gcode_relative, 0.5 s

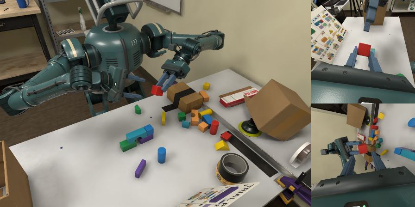R 430 -76 310, 7 89 -45, 30 -45 -84, 50. L 431 19 279, 23 -82 -52, -95 -8 -30, 33. Base. Camera 999 -353 744, -67 41 -63, 52 85 0

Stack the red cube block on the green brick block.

T1 G91 G1 X0.1 Y0.3 Z-0.2
T2 G91 G1 X0.2 Y-1.0 Z0.9 A-0.6 B0.0 C0.0 S0.1
